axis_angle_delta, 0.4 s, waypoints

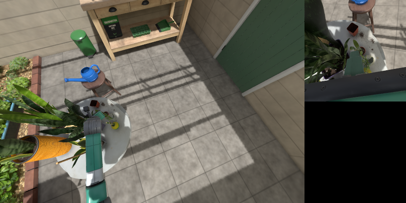R 403 403 841, 46 47 -76, 72 -70 0, 0. Camera 256 3 1527, 36 2 -93, 5 -100 0

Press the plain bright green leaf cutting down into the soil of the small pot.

position: 0.2 0.1 0.2; gripper: 0.1
